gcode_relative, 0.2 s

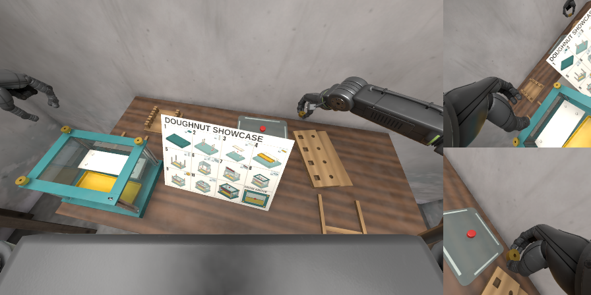R 573 -317 182, 1 0 -100, 99 11 1, 18, tips 13 24 104, 20 55 105, 6 55 105, -8 35 48, -18 34 44. L 392 408 388, 1 0 -100, -91 42 0, 34, tips 13 -16 105, 20 -62 105, 5 -63 105, -8 -34 56, -19 -34 49. Base. Head 0 58. Camera 121 0 663, 52 0 -85, 0 -100 0

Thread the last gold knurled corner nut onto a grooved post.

T1 G91 G1 X-10.0 Y40.4 Z18.9 A-0.4 B-0.2 C6.0 S3.4
